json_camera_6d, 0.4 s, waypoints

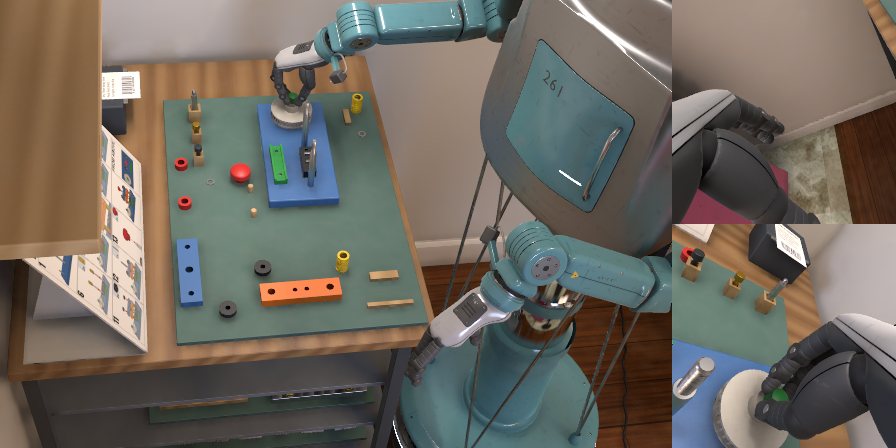R -85 -244 1835, -10 65 76, -93 -32 16, 8, tips 19 32 124, 25 53 125, 5 58 126. L 160 195 1413, -8 65 76, 83 -37 41, 96, tips 15 12 123, 21 -106 124, 4 -106 125. Base. Camera 2105, 8 -65 -76
{"right": {"position": [-0.085, -0.244, 1.835], "rotation": [-0.346, 0.691, -0.635, -0.933, -0.323, 0.156], "gripper": 0.008, "thumb": [0.019, 0.032, 0.124], "index": [0.025, 0.053, 0.125], "middle": [0.005, 0.058, 0.126]}, "left": {"position": [0.160, 0.195, 1.413], "rotation": [-0.548, -0.664, 0.509, 0.833, -0.374, 0.408], "gripper": 0.096, "thumb": [0.015, 0.012, 0.123], "index": [0.021, -0.106, 0.124], "middle": [0.004, -0.106, 0.125]}, "base": [0.000, 0.000, 0.000]}

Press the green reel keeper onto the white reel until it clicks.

{"right": {"position": [-0.085, -0.247, 1.834], "rotation": [-0.347, 0.691, -0.634, -0.932, -0.326, 0.155], "gripper": 0.027, "thumb": [0.016, 0.022, 0.124], "index": [0.026, 0.068, 0.125], "middle": [0.005, 0.068, 0.126]}, "left": {"position": [0.161, 0.195, 1.413], "rotation": [-0.548, -0.664, 0.509, 0.833, -0.374, 0.408], "gripper": 0.096, "thumb": [0.015, 0.012, 0.123], "index": [0.021, -0.106, 0.124], "middle": [0.004, -0.106, 0.125]}, "base": [0.000, 0.000, 0.000]}
